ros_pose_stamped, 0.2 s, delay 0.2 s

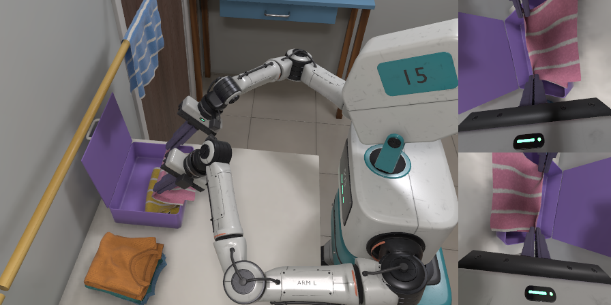R 627 -185 113, 64 19 -74, 76 0 65, 4. L 625 -25 113, 65 -10 -75, -76 0 -65, 2. Base. Camera 337 663 1054, 9 -66 -74, -99 -13 0
right_pose: {position: {x: 0.6267, y: -0.1846, z: 0.1126}, orientation: {x: 0.635, y: 0.685, z: 0.309, w: 0.180}}
right_gripper: {position: 0.0039}
left_pose: {position: {x: 0.6247, y: -0.0246, z: 0.1129}, orientation: {x: -0.649, y: 0.675, z: -0.278, w: 0.213}}
left_gripper: {position: 0.0018}
base: {forward: 0.0000, left: 0.0000, turn_left: 0.000}

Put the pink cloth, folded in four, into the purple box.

right_pose: {position: {x: 0.6538, y: -0.1848, z: 0.1003}, orientation: {x: 0.638, y: 0.686, z: 0.303, w: 0.174}}
right_gripper: {position: 0.0062}
left_pose: {position: {x: 0.6516, y: -0.0244, z: 0.1010}, orientation: {x: -0.653, y: 0.676, z: -0.274, w: 0.204}}
left_gripper: {position: 0.0000}
